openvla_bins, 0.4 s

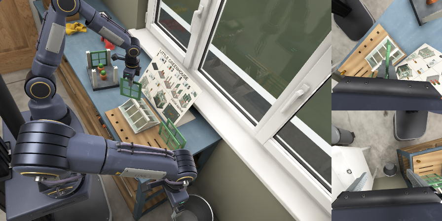R 4 283 741, -16 64 76, -42 -74 53, 110. L -181 -141 1179, -15 63 76, 26 -71 65, 5. Base. Camera 1845, 16 -63 -76

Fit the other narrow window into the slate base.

128 128 128 128 128 128 255 81 73 153 135 98 91 0 128 128 128
